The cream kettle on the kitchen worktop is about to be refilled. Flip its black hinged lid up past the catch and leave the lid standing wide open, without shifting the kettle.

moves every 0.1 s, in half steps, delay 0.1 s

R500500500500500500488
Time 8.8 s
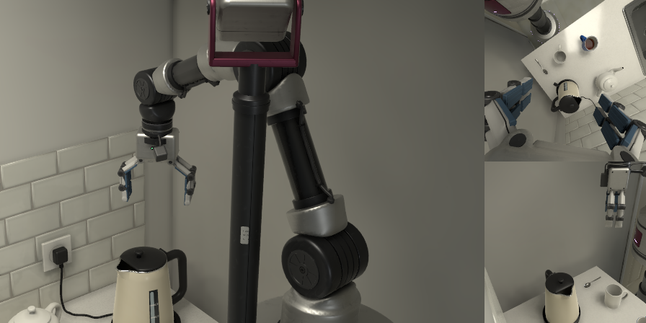C524 R464697640500600500400500506120e517603586

R497504507502502499500
R495512515504504495477
R487528532509510492500
R480546552514516489475
R472560569519522486500
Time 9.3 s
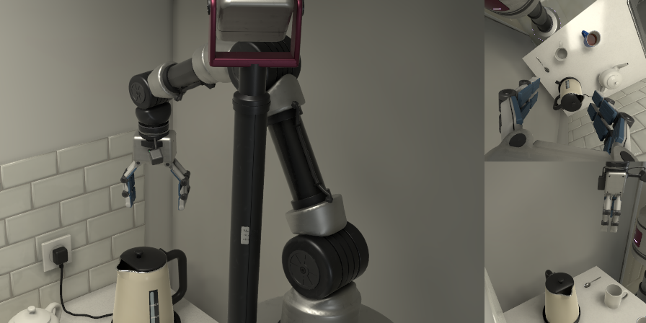C524 R462702645504600505401504512092e513606589

R470570577523524484481
R469574580527522486500
R468578578529522489480
R470580577530522491500
R469580575529520494484
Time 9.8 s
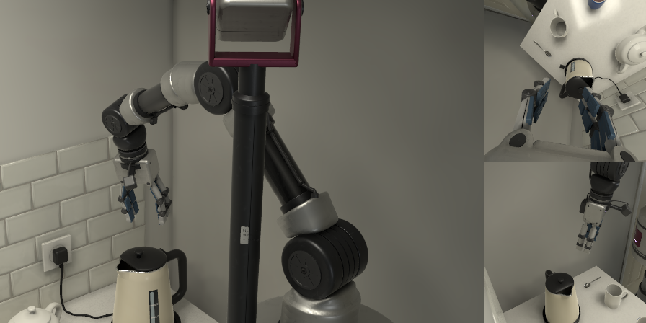C524 R454721665519595524406510534060e497621600

R470582574528520497500
R469582573529518498500
R471576564528516499500
R475568555524512501500
R481552542518510503500
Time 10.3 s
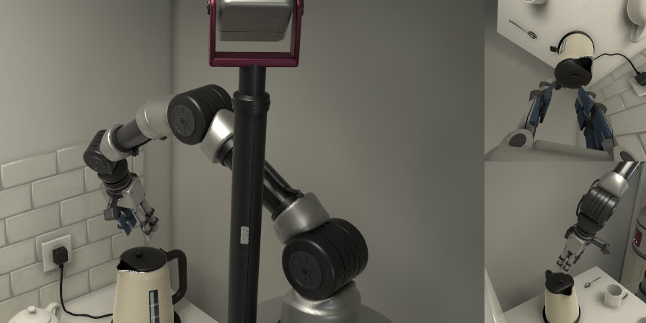C524 R448738679524589539412504547051e486639608

R489534528513506502500
R493518516
hold
R500502500501500502500
hold
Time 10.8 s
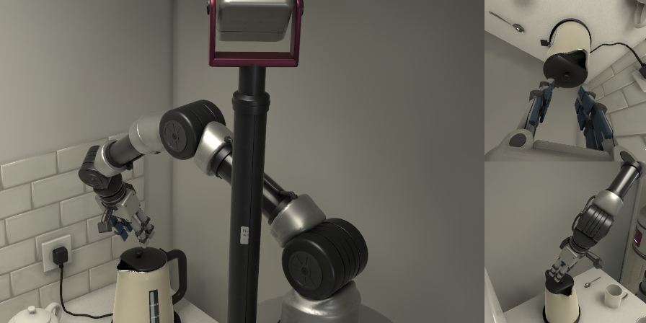C524 R446742683525587543413500549051e484645610

hold
R500508500
R501516502500500500494
R505530504
R510536508500500500489
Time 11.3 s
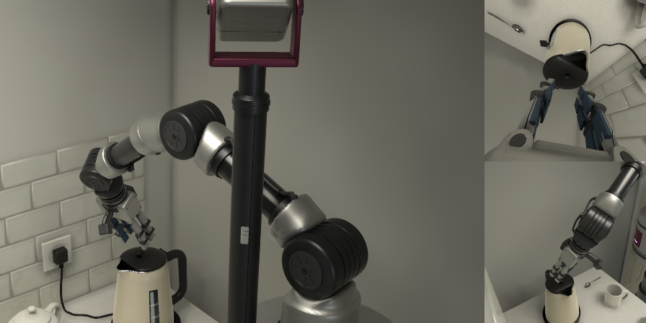C524 R446745683525587543413500549045e483646610

R509536511
R507532512500500500495
R505522509
R504516507500500500481
R502508503
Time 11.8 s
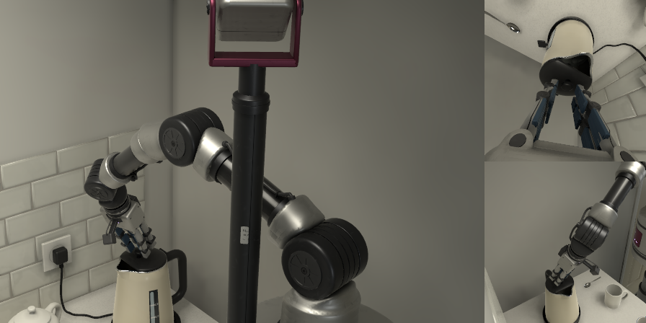C524 R448752685525587543413500549033e483650612

R501506502
hold
hold
R503496501501500502500
R504492502503500505500
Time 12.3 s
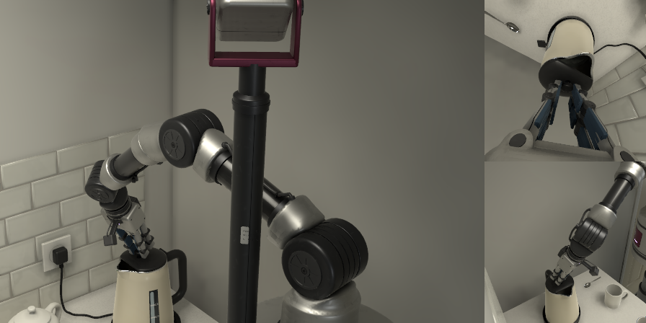C524 R448752685524587543413500549023e483650613

R508480505506500510500
R512470509508502514500
R523464514505504520500
R530460519502508527500
R537462526495510531500
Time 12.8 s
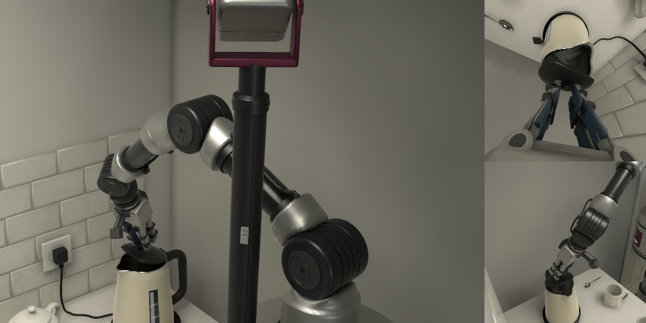C524 R452746688514588546415486551023e489640612

R542468530490512534500
R543478532483510534500
R541486533480510533500
R540492532479508531500
R535498530478506530500
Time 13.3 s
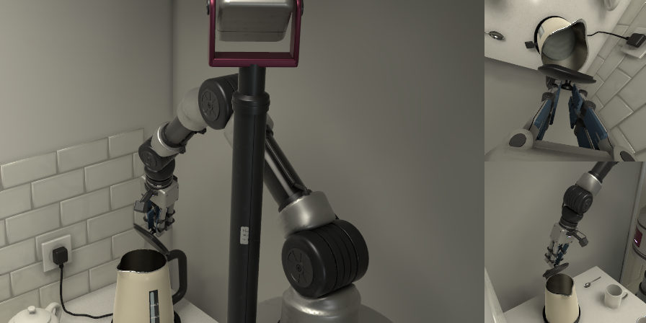C524 R461740695491593535426470560023e504631618

R530502526477504528500
R524506523478502525500
R519506516482502520500
R515506512486500516500
R509506506490500511500
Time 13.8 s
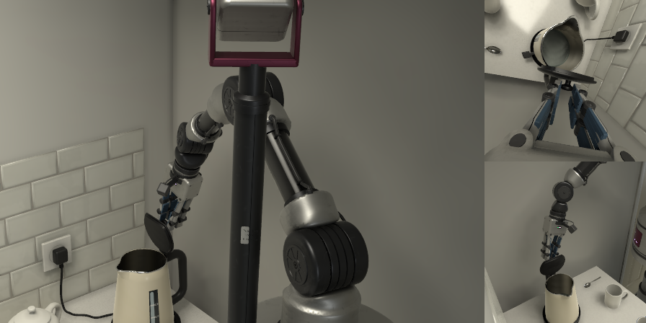C524 R467740699474594521434467567023e513634625

R505504504494500509513
R502504503
hold
R501502502498500501500
hold
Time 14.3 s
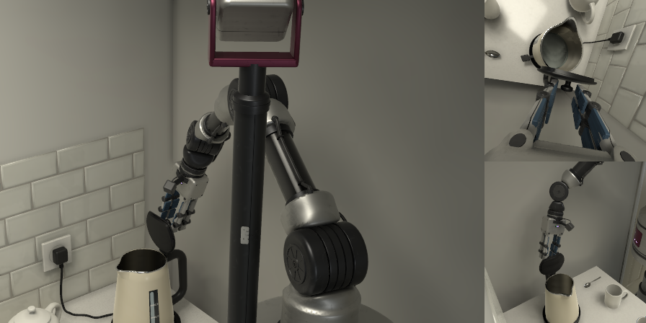C524 R467741700470594518435466568036e514635626

hold
hold
hold
R502492499500500500507
R505482497500500500515
R512462493
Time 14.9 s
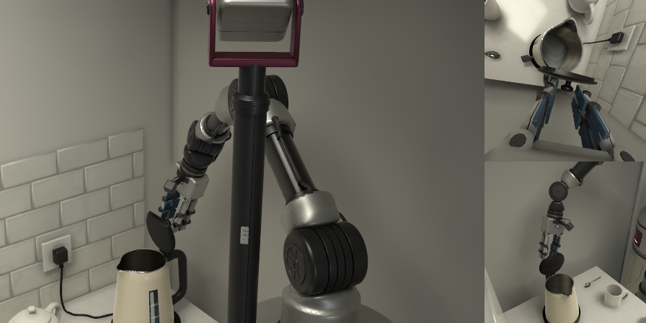C524 R467741700469594517435466568037e515634626

R516446488500500500521
R520426483
R522418479500500500509
R520420479
R516432481
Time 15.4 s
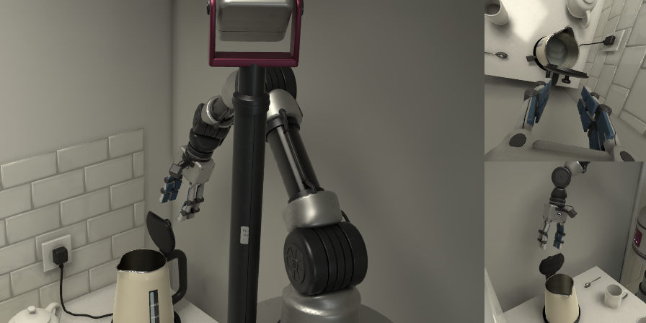C524 R472725697469593518435466568064e519623619

R511452487
R507470493
R505486497
hold
hold
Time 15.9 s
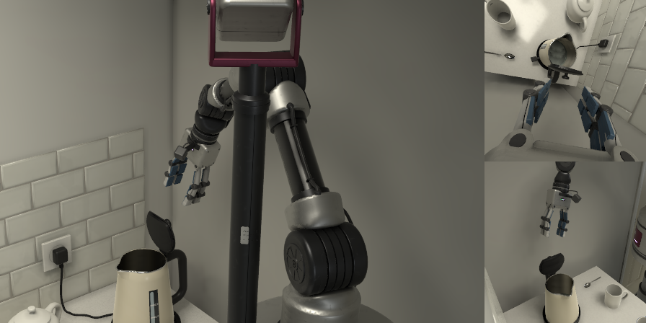C524 R474716694469593518435466568064e521619615

hold
hold
hold
hold
hold
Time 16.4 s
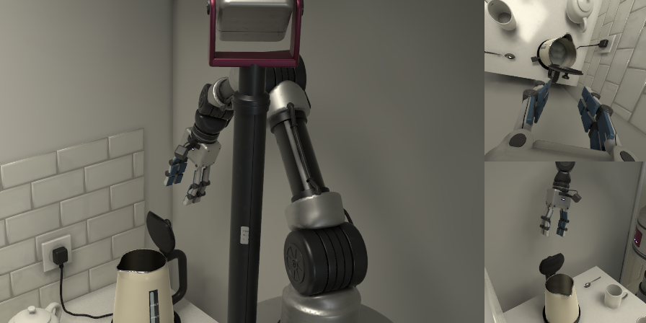C524 R474716694469594518435466568064e521619615

hold
hold
hold
hold
hold
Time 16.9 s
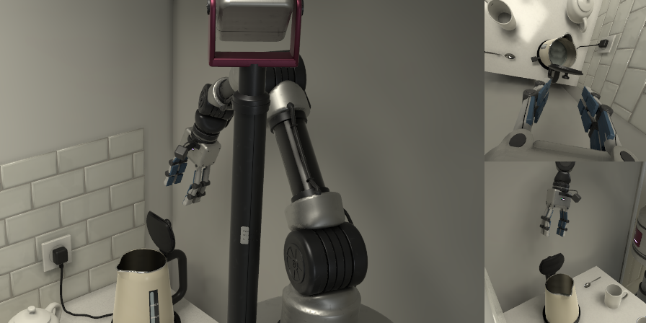C524 R474716694469594518435466568064e521619615

done
